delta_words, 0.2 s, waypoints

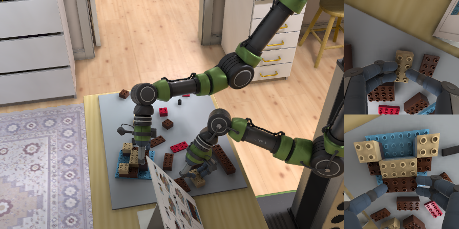R -98 1151 1012, -1 100 -2, 5 3 100, 50, tips 0 -34 130, 12 33 129, -12 33 130. L 86 1174 945, 0 100 0, -87 0 -50, 14, tips 0 16 129, 12 -15 131, -12 -16 131. Base. Camera 1200, 0 68 73, 100 0 0

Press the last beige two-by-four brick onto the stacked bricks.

R down 3 near 1 tipaway 1 close 15t500516495i500490499m500490499 L left 1 down 1 close 14t500491495i500507496m500508496 B500500500
